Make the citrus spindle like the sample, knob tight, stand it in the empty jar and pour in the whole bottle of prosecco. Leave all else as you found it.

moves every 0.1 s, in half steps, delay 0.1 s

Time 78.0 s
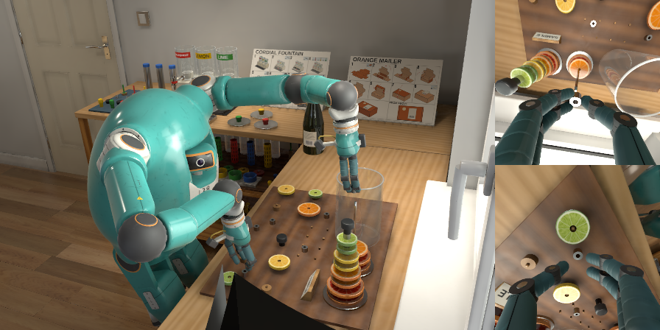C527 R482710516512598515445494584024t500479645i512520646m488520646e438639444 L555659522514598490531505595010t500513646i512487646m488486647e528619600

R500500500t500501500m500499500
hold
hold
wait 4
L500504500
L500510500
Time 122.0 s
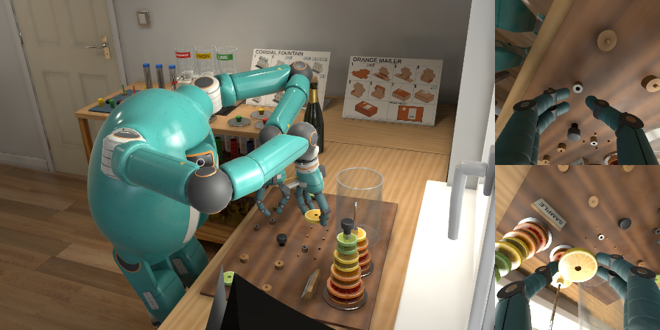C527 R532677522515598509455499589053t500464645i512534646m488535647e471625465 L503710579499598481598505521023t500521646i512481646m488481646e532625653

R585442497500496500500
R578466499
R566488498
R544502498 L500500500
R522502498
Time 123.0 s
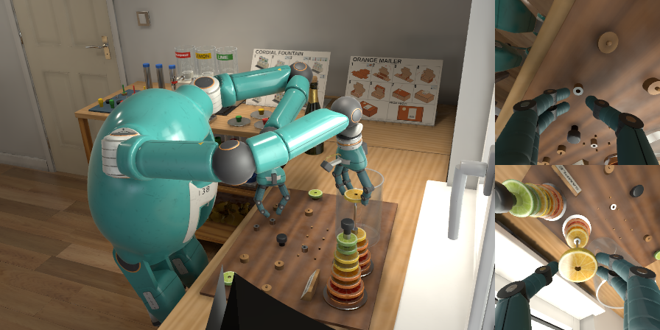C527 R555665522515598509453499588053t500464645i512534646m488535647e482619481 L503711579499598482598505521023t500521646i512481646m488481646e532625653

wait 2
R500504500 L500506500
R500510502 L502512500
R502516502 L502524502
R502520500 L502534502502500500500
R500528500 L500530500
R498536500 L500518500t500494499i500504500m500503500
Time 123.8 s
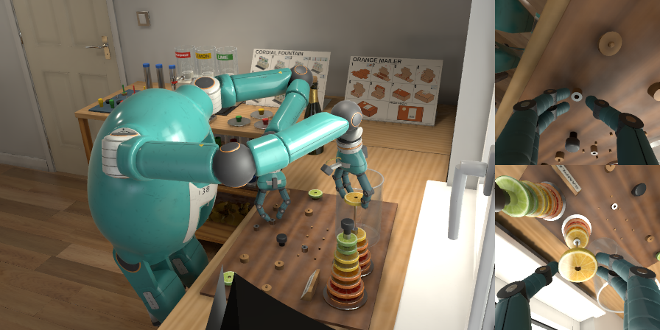C527 R556668522515598509453499588053t500464645i512534646m488535647e482621481 L503716579499598482598505521023t500521646i512481646m488481646e532629653

R500554500 L500508500i500505500m500504500
R500568500
R500572500 Lt500495500i500505500m500504500
R500560500t500502500m500498500 Lt500496500i500505500m500504500
R500538502t500501500i500499500m500499500 Lt500496500m500504500
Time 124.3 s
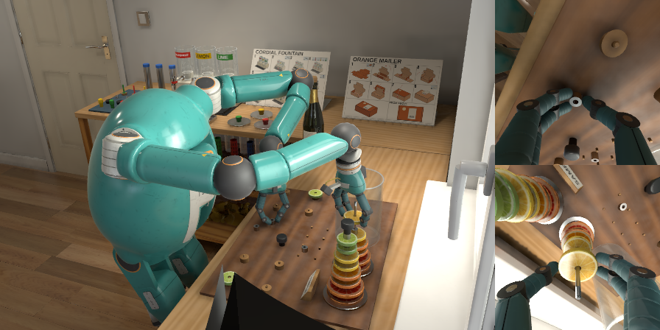C527 R556683522515598509453499588053t500464645i512534646m488535647e482629479 L503718579499598482598505521013t500515645i512485647m488485646e533631652

R500520500t500499500i500501500m500501500 Lt500501500i500502500m500499500
Rt500498500i500503500m500502500 Lt500497499i500502499m500502499
Rt500496500i500504500m500504500 Lt500496498
Rt500495500i500505500m500505500 Li500502499m500503499
Rt500494500i500506500m500507500
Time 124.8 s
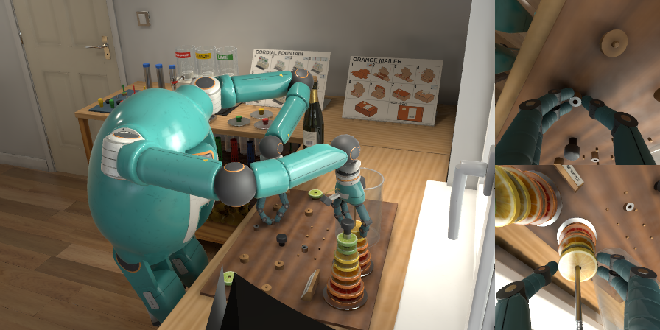C527 R556689522515598509453499588057t500462645i512536646m488537647e482632479 L503718579499598482598505521011t500514646i512487647m488485646e533630652

Ri500505500m500505500 Lt500497499i500503499m500503499
hold
hold
hold
R500498500 L500496500
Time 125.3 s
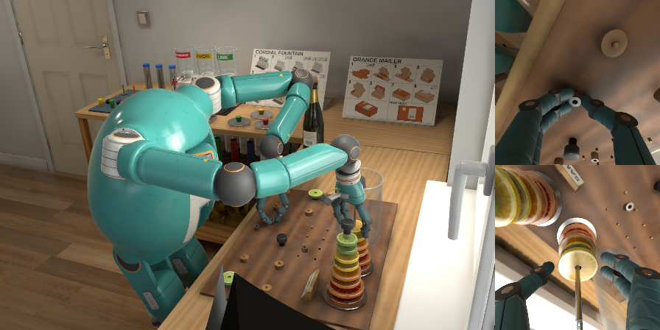C527 R556689522515598509453499588069t500457645i512542646m488543647e482632479 L503718579499598482598505521010t500513645i512487646m488485646e533631652

R500494500 L502490498
R490486497 L509476489
R477482492 L520462478
R451484486500498500500 L535448461500496500500
R427492482500494500500t500504500i500496500m500496500 L547440448500492500500e503454470
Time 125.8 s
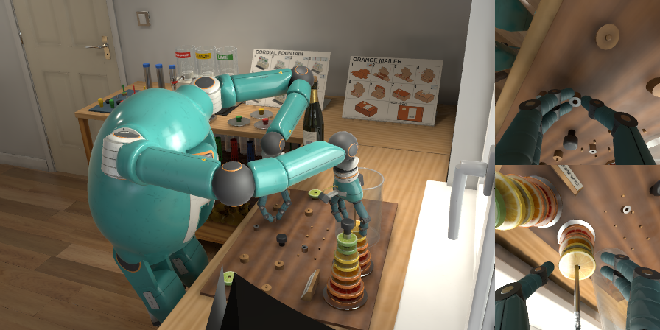C527 R553686521515598509453499588069t500456645i512542646m488543647e481630477 L506713577499598482598505521010t500513645i512487646m488485646e533627651

R411504480502482500500t500505500i500495500m500495500 L553436438500490500500e503454462
R407514482502468500500t500505500i500495500 L556434435500486500500
R413518485500462502500i500498500m500498500 L556432435500482500500
R423516487500462502500t500504500i500497500m500497500 L558430433498478500500
R429518490500462500500t500502500i500498500m500498500 L558434435498478500500
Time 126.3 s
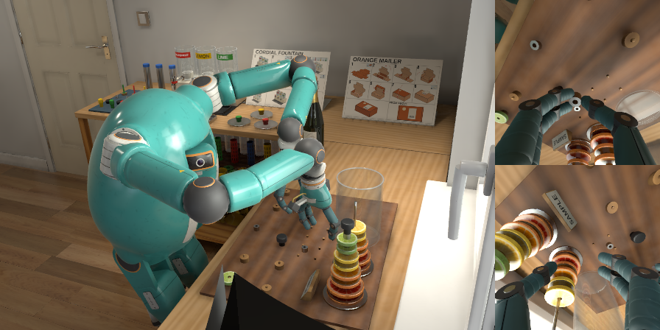C527 R531687517514598512436499577060t500461645i512538646m488538647e467631460 L519696561501598483595505532010t500513645i512487646m488485646e533616641

R431520490500462500500t500501500i500499500m500499500 L560438435500478500500
R435518490500462502500t500499500 L564438433500478500500e497474444
R435518490500462502500 L566438433500478500500
R435518490502462500500 L566438435500480498500
R437516491502462500500 L564438435500482498500
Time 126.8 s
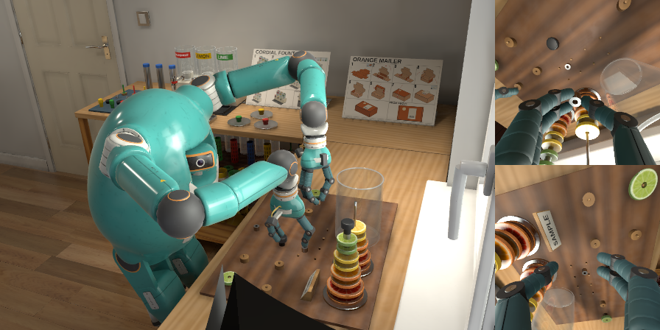C527 R512692514509598516413500549057t500463645i512537647m488537647e455632451 L536678542504598483586506551010t500513645i512487646m488485646e533610627

R435520490500462502500 L564442435498486498500
R433522490500464500500e458494480 L563444439498490500500
R429522490500464500500 L555454448
R425524488500462500500 L542464457
R417532487500464502500 L526480474
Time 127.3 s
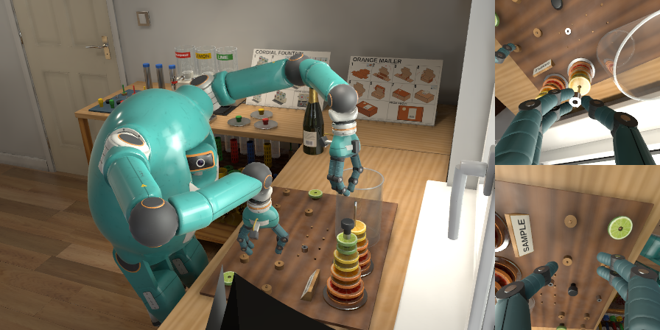C527 R494697512504598518401501517057t500462645i512537647m488537647e442632445 L552663526505598483580506560010t500513645i512487646m488485646e529608608

R415536487500470502500 L515490487
R427536490500482500500 L508498497500498498500
R446534493
R468526495
R486516497 Li500501500m500504499
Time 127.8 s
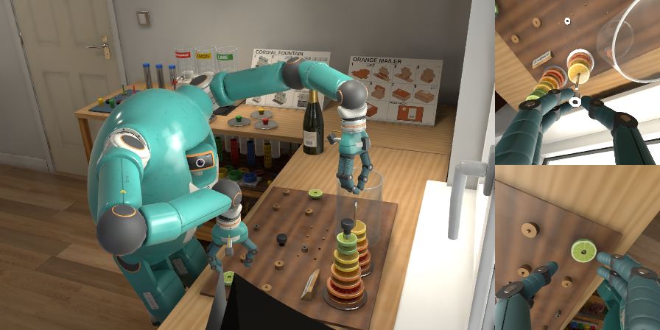C527 R474707509500598518400501495057t500462645i512537647m488537647e428633441 L556660522506598483579505561010t500513645i512487646m488485646e527608602

L500500500
hold
hold
hold
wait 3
R500506500 L500504500
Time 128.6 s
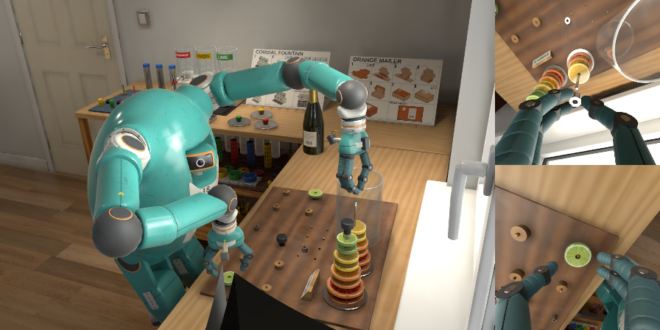C527 R472709508499598518400500495057t500462645i512537647m488537647e427634441 L556660522506598483579505561010t500513645i512487647m488486646e527608602

R500512500 L500510500
R500526500 L500522500e502504502
R500534500 L500528498e502506502
R498530502 L500526498e502510502
R500516500t500504500i500496500m500496500 L498522500
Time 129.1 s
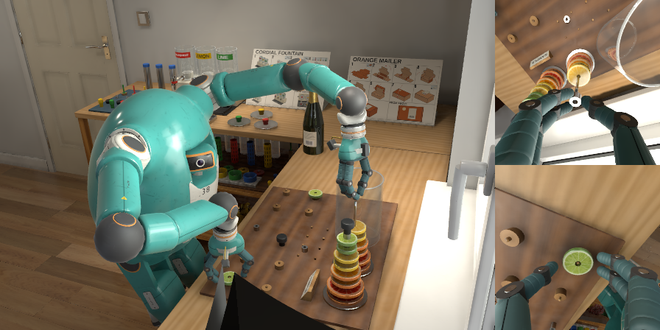C527 R472715508499598518400500495057t500462645i512537647m488537647e428637441 L556665522506598483579505561010t500513645i512487647m488486646e527609602

R500506500t500505500i500495500m500495500 L498520500
Rm500495500 L500528500
Rt500505500i500495500m500495500 L502546500
Rt500505500i500495500m500495500 L500560500
Rt500505500i500495500m500495500 L500562500
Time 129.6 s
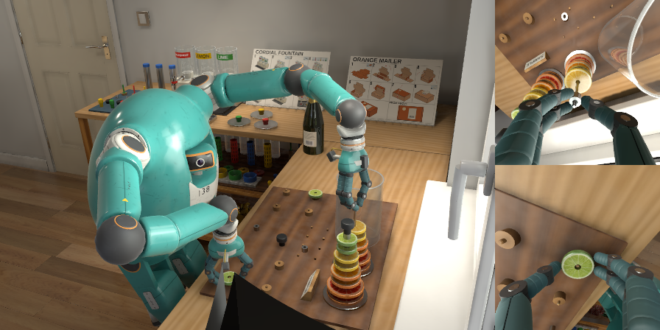C527 R472716508500598518400500495047t500468645i512531647m488532647e428638441 L556674522506598483579505561010t500513645i512487647m488486646e528613602

Rt500501500i500499500m500494500 L500554500t500498499m500503499
Rt500503499i500498499m500498499 L500538500t500499500i500501500m500501500e502514500
Rt500504499m500498499 L500518500t500501500i500499500m500499500
Rt500505499i500497499m500498499 L500506500t500502500i500497500m500498500
Ri500497500 Lt500504500i500496500m500496500
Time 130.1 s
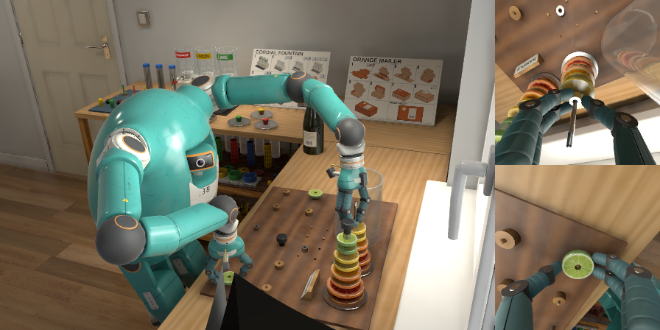C527 R472716508500598518400500495043t500469645i512530646m488530647e428638441 L556684522506598483579505561012t500514646i512486647m488485647e529619602

Lt500505500i500495500m500495500
Lt500505500m500496500
Lm500498500
hold
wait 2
R500496500 L500496500
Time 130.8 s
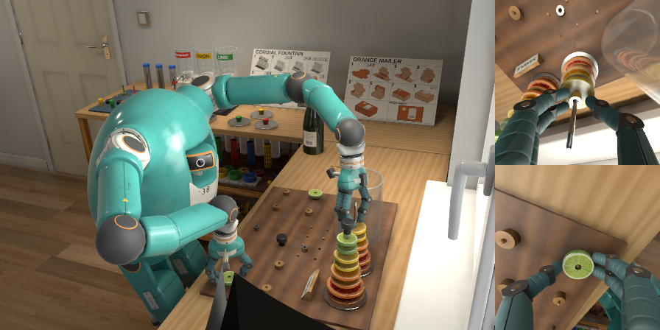C527 R472716508500598518400500495042t500470645i512529647m488530647e428638441 L556684522506598483579505561023t500520646i512481647m488480647e529619602

R502488500 L500494502
R512470501 L494488505
R524454504 L485484509
R547442508500506500500 L464484517
R567438512500516502500e549478512 L442492525500498500500m500501500
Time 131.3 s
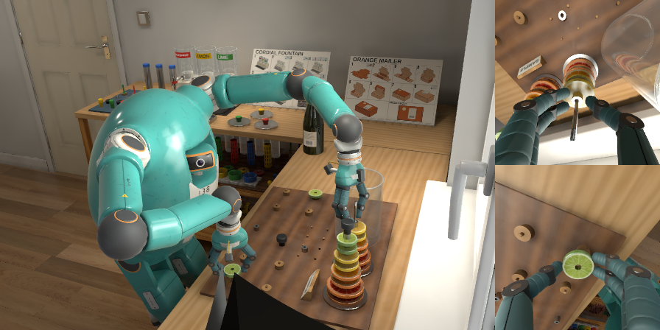C527 R475708509500598518400500495042t500470645i512529647m488530647e429635441 L553682523507598483579505561023t500520646i512481647m488480647e530618604

R577438515500526502500e557478517 L429510534500496500500
R579442515500534500500 L424532540500494500500
R575448512500536500500 L432552546500494502500e509500541
R571454512500538500500 L443564551500494502500
R567456512500538500500 L455570552502494500500
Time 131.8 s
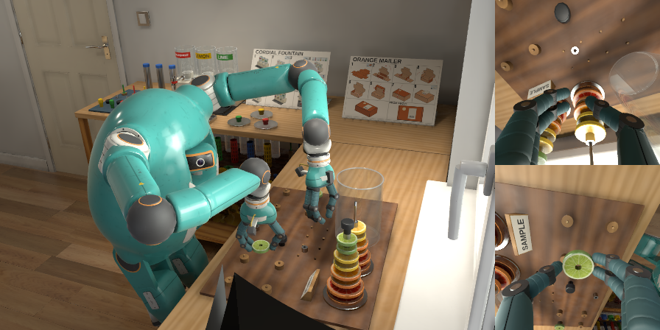C527 R496693512503598518403499523042t500470645i512529647m488530647e443631446 L535689534508598483576505564022t500520646i512481647m488481647e532614616

R563460511500538500500 L462570551502494500500
R563460509498538498500 L469558537
R563460511498538498500 L476544524
R561458511500536500500 L483526513
R561458511500536500500 L492514505
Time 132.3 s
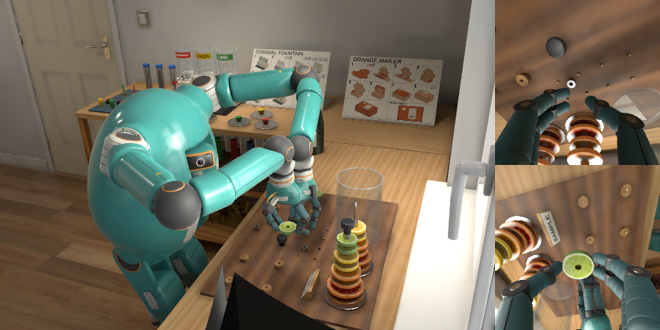C527 R513681515509598515417499556042t500470645i512529647m488530647e455627452 L527704544508598484574505567022t500520646i512481647m488481647e534620622

R565460512500538500500 L498506502
R571462512500538500500
R581464515500538500500
R587464517498536498500
R591466516498528498500
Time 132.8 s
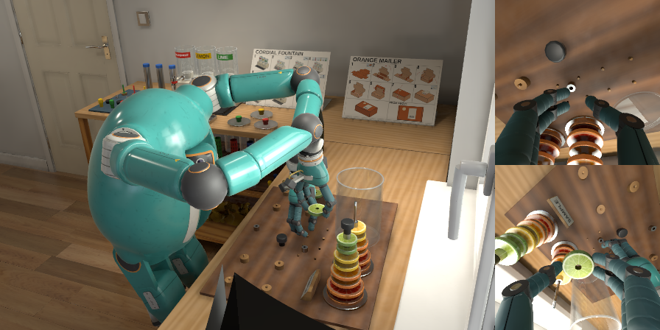C527 R533671519513598512441498581042t500470645i512529647m488529647e468623462 L526706544508598484574505567022t500520646i512481647m488481647e534621623

R593470516500520498500
R581480513500512500500
R563488509
R540496505
R520502504
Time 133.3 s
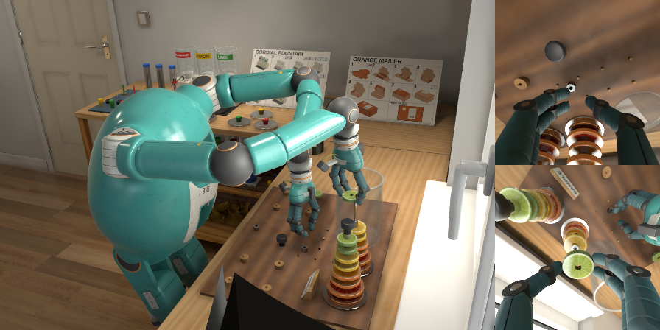C527 R554665522514599510452498588042t500470645i512529647m488529647e481619479 L526706545508598484574505567022t500520646i512481647m488481647e534621623

hold
R502502500500500498500
hold
hold
hold
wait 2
